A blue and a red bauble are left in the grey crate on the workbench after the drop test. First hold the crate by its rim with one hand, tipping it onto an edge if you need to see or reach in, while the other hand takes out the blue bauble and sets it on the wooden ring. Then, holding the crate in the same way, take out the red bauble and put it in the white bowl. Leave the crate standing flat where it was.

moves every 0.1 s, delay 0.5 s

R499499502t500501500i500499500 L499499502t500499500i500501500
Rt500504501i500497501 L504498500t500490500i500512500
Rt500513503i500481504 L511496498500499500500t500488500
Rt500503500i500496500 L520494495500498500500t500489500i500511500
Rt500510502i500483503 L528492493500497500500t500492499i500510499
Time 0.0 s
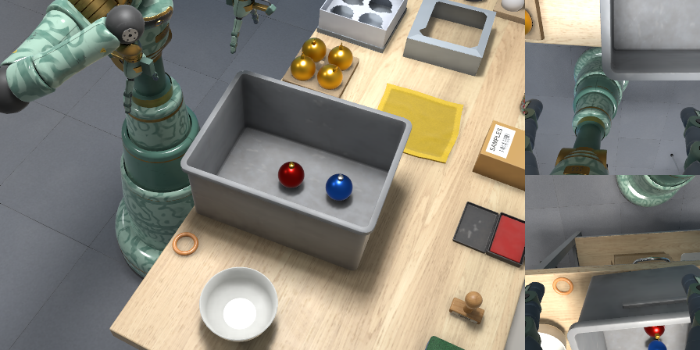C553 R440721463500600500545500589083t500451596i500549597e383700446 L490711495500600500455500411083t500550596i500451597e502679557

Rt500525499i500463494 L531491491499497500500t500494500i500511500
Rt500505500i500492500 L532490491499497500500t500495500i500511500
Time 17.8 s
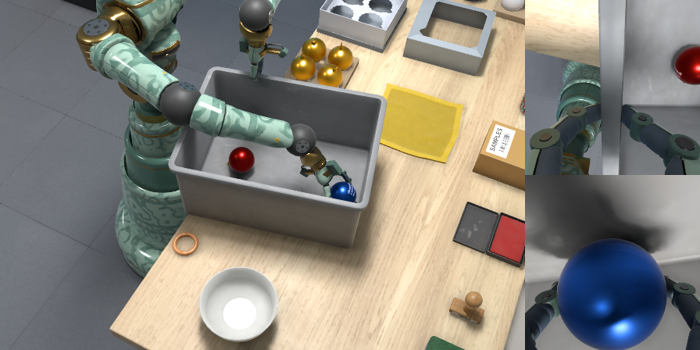C553 R543775439558576471545500589054t500467596i500532597e457724460 L496741495500600500471500404006t500508595i500491596e507709556

R483446506495501491500
R476449507495500491500
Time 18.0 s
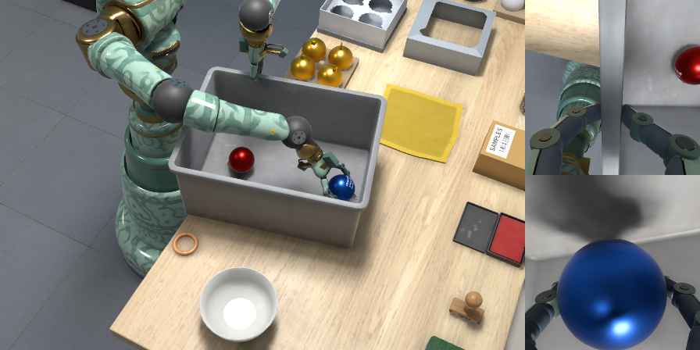C553 R542768439562572469545500589054t500467596i500532597e454719457 L496741495500600500471500404006t500508595i500491596e507709556

R469453509496500492500e468482493
R461460512e465484494
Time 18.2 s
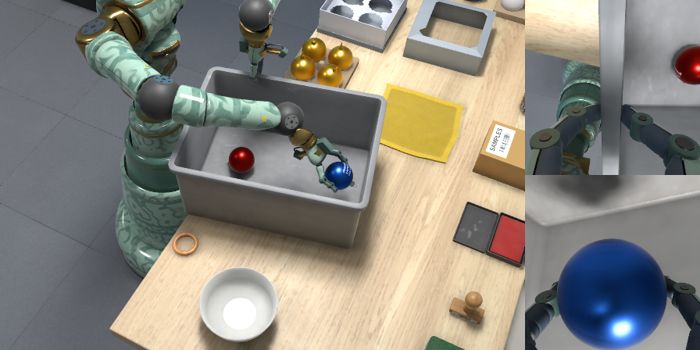C553 R539756439567567466545500589054t500467596i500532597e448714454 L496741495500600500471500404006t500508595i500491596e507709556

R456468514500500500500e463489494
R451476514501499502500e460495494 L500498501
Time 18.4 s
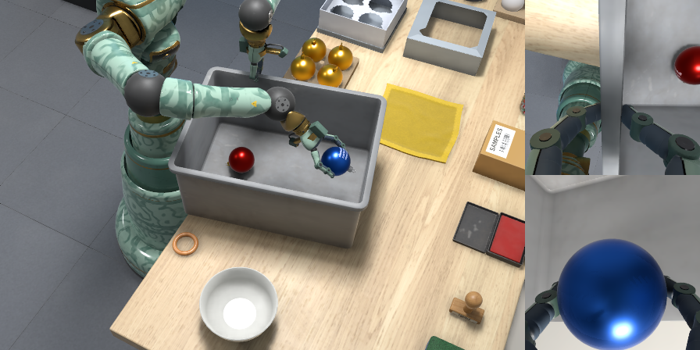C553 R537744440571561464545501589054t500467596i500532597e443708453 L496741495500600500471500404006t500508595i500491596e507709556

R448482512501500502500 L502498500
R445489505502501501500 L505498499500501500500
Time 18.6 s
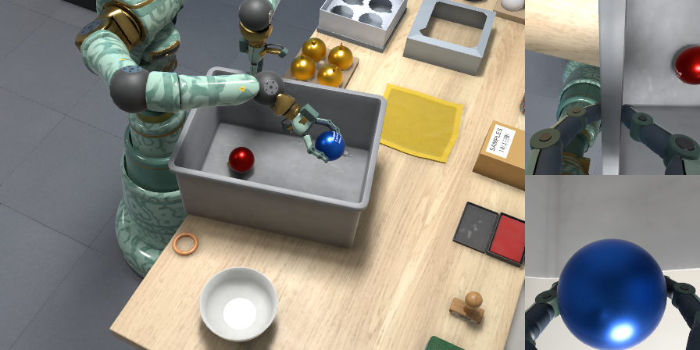C553 R532733441575554462545501589054t500467596i500532597e437705451 L496741495500600500471500404006t500508595i500491596e507709556

R445494497503503498500 L507498498500502500500
R447502487503505495500 L508498498
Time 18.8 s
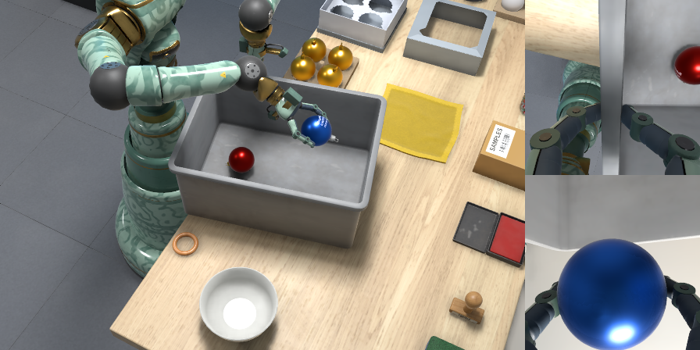C553 R524724443576551461546500589054t500467596i500532597e428701449 L496741495500600500471500404006t500508595i500491596e507709556

R449507480504507492500 L510498497500502500500
R452510474504508491500 L512498496500502500500
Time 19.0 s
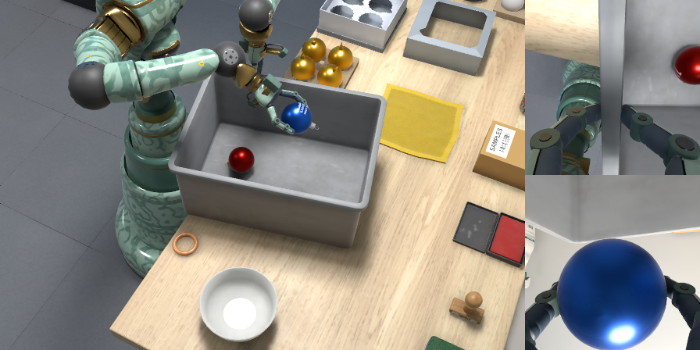C553 R514719446576552461545500589054t500467596i500532597e419699448 L496741495500600500471500404006t500508595i500491596e507709556

R454512471504508491500 L512498496499502500500
R455514470504508491500 L512498497499502500500
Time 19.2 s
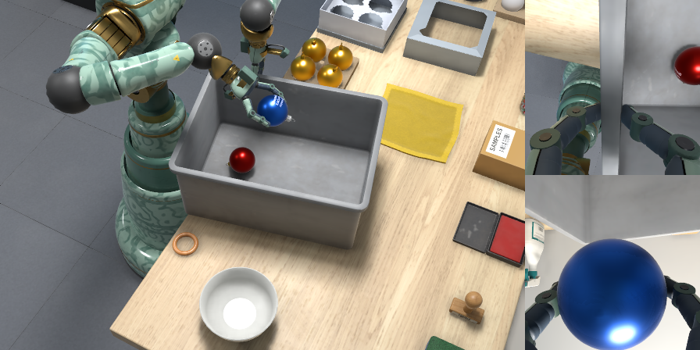C553 R502717447575553461546499589054t500467596i500532597e409702446 L497741494500600500471500404006t500508595i500491596e507710556

R455515470504508491500 L512498497500503500500
R456516470503508490500 L511498497
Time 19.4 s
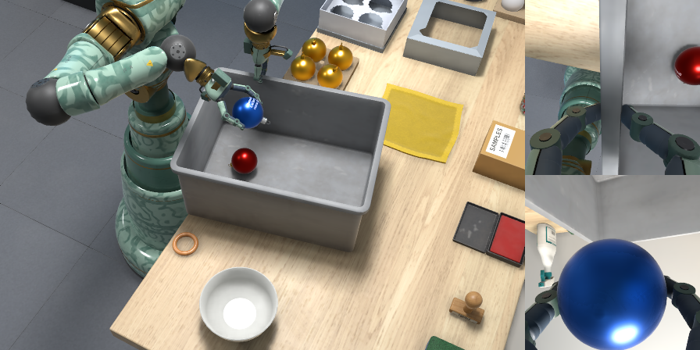C553 R491717444576551460549496587054t500467596i500532597e399709444 L499741494500600500469500405006t500508595i500491596e506710555

R458519470503508490500 L510498497500502500500
R466525474501508492500e481537525 L509498497
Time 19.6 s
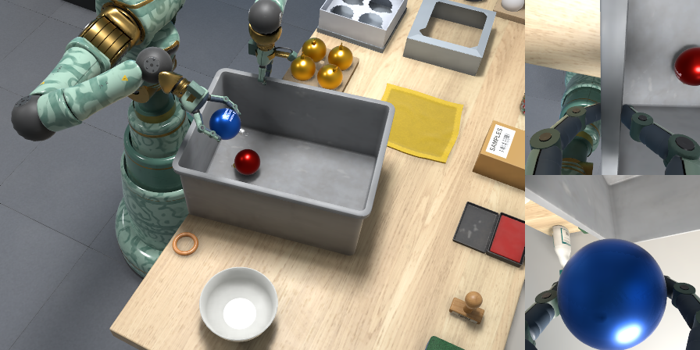C553 R480719438577548457553489584054t500467596i500532597e389720444 L502741492500600501468501405006t500508595i500491596e506710554

R477531479498506496500e487530522 L508498497499501500500
R489532486491501501500e491520518 L506498498499501500500t500472478i500537457
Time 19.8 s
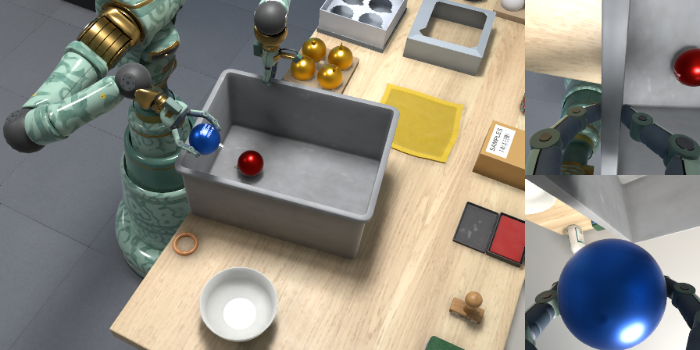C553 R471722431577544454557483580054t500467596i500532597e381731447 L504741491500600500467500406006t500508595i500491596e506710554

R498532492486498506500e493511513 L504498500500501500500
R505533496484497509500e496507507 L501498501
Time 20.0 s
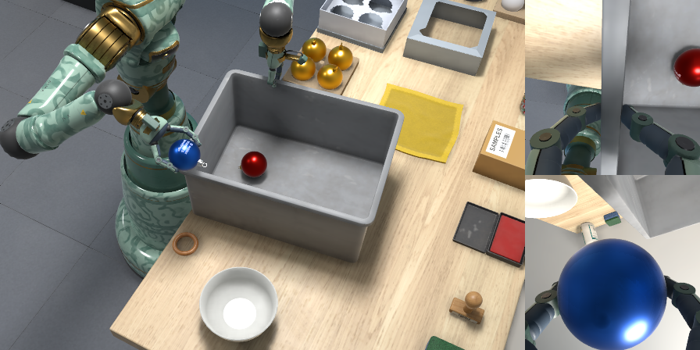C553 R462726425578540451560477577054t500467596i500532597e375742451 L507741490500600500465500406006t500508595i500491596e505711552

R510535499484497509500e500507504
R513535501484496509500e503508502
